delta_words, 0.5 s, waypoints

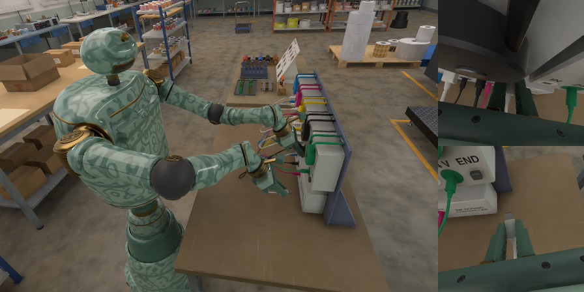R 185 626 596, 65 75 -3, -4 -1 -100, 15. L 296 605 775, 63 77 -9, -16 2 -99, 15. Base. Camera 1674, -3 58 81, 100 5 0

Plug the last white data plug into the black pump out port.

R right 0 close 15 L right 4 down 3 near 2 cw 1 tipleft 2 open 17 B500500500
